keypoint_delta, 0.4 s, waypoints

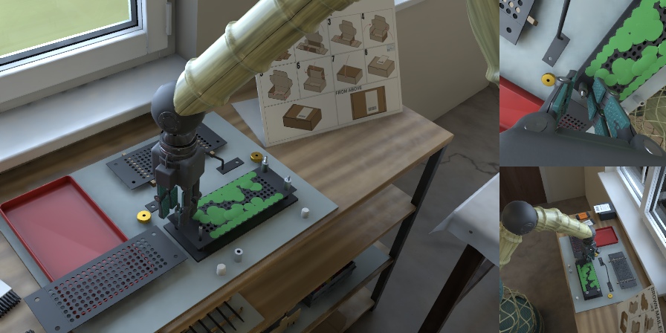R -67 731 694, 0 100 0, 90 0 -44, 30. Base. Camera 798, 6 66 75, 100 -9 0

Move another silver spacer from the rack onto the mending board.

R500502500499501500499501500 B500500500
